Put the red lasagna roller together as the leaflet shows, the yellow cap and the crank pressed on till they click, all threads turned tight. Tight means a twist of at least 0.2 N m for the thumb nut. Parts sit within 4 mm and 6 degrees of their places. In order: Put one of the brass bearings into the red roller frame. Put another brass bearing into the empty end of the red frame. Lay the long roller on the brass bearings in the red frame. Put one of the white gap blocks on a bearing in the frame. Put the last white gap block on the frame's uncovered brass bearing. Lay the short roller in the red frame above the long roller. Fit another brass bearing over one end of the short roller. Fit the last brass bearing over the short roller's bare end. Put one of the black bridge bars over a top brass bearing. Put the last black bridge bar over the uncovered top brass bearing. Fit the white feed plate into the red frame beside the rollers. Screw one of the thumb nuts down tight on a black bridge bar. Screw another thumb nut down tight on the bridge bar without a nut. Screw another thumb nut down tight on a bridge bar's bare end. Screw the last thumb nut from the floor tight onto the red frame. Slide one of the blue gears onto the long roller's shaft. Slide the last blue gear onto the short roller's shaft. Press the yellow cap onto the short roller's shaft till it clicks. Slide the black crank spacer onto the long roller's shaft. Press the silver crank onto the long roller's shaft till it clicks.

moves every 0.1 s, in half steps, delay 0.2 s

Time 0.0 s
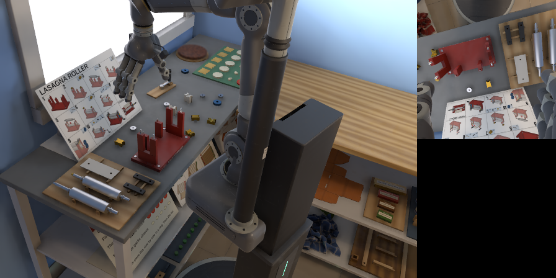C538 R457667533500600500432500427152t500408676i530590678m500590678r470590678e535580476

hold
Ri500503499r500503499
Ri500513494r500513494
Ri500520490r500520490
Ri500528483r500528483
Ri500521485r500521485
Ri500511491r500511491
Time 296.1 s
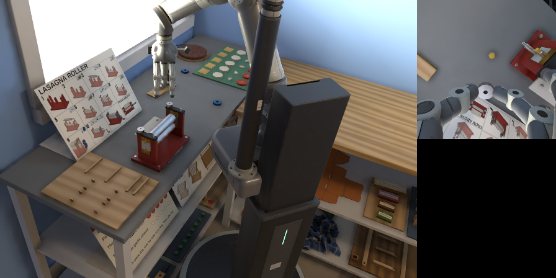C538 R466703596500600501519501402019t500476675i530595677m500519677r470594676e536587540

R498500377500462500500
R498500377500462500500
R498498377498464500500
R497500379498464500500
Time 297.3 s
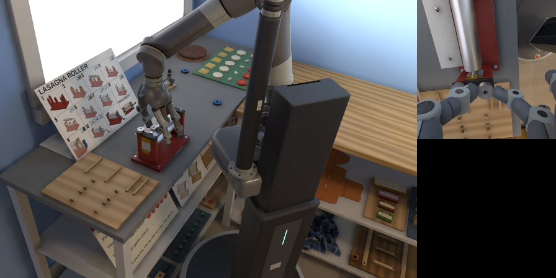C538 R465707525500600501581500441019t500476675i530595677m500519677r470594676e546581522

hold
hold
R500502502498498502500
R502502500497498503500
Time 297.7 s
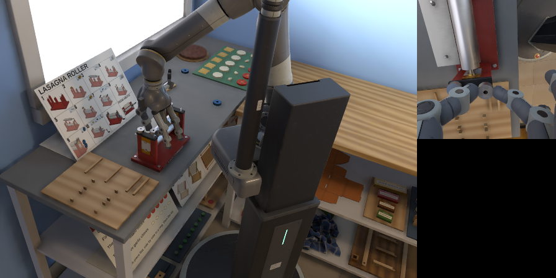C538 R465707525500600501581500441019t500476675i530595677m500519677r470594676e546581522

R502504500
R500504500
R500506500
R500508500
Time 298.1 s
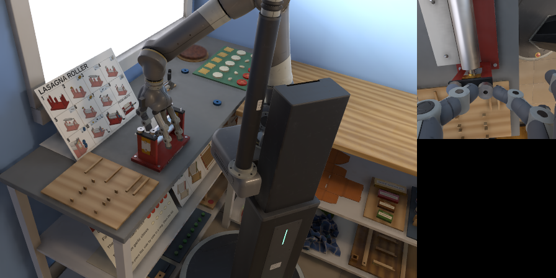C538 R465708525499600499581501441019t500476675i530595677m500519677r470594676e546581522

R502508500
R500508500
R500506500
R500504500
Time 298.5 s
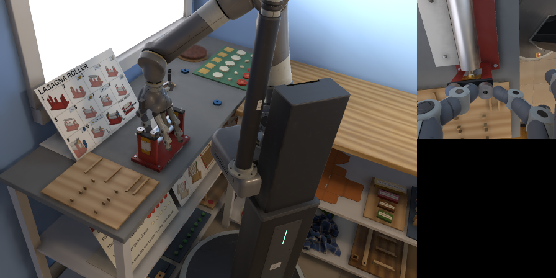C538 R465710525499600499581501441019t500476675i530595677m500519677r470594676e545581522

hold
hold
R500502500500524500500t500512496m500483494
R500500500502550500500t500511497m500485495
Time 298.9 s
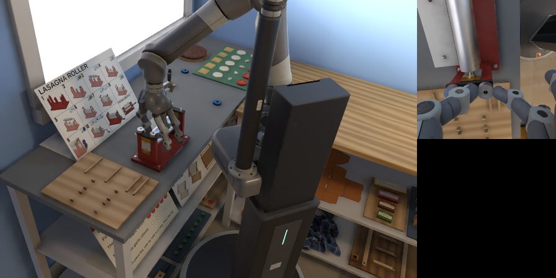C538 R465710525499600499581501441019t500476675i530595677m500519677r470594676e545582522

R500500500502568500500t500510497m500486495
R498502498502580500500t500509497m500487495
R498502500502586498500
R500500500502590498500t500508497m500488496
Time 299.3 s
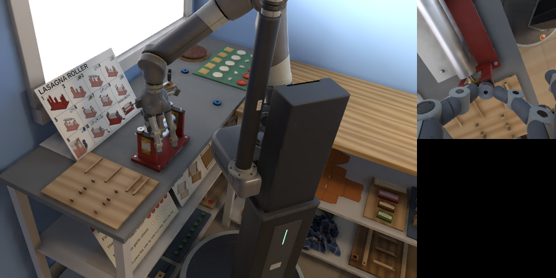C538 R465710525499600501543502410019t500476675i530595677m500519677r470594676e544582522

R500500500500594500500
R500500500500596500500e494502490
R500500500500598500500m500489496
R498500500500598500500
